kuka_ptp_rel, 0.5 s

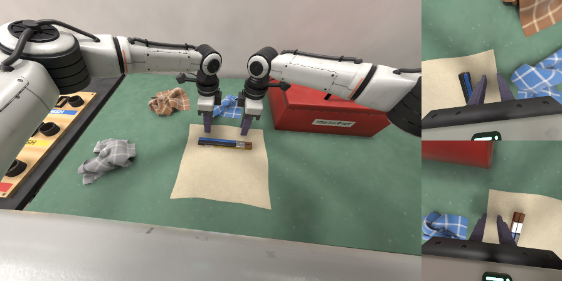R joints 87 19 -97 74 90 -82 -34, 534 -86 818, 0 0 -100, -100 1 0, 30. L joints 94 12 -109 69 101 -75 -35, 535 58 816, -1 1 -100, 100 -1 -1, 30. Torso joints 309. Base. Head 6 54. Camera 142 7 1268, 58 6 -81, 10 -99 0

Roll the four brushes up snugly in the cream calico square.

R: PTP_REL {A1 -0.41, A2 -0.13, A3 -0.10, A4 -0.25, A5 -0.27, A6 0.32, A7 -0.07}
L: PTP_REL {A1 -0.43, A2 -0.13, A3 -0.08, A4 -0.32, A5 -0.23, A6 0.26, A7 -0.12}
